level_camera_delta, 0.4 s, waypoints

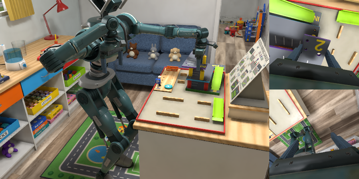R -119 453 1127, -1 100 0, -58 -1 -81, 110. L 392 608 1479, 1 100 -1, -39 0 -92, 75. Base. Camera 800, -1 46 89, 100 3 0

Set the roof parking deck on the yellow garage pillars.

R500500500 L532502512501498499490 B500500500
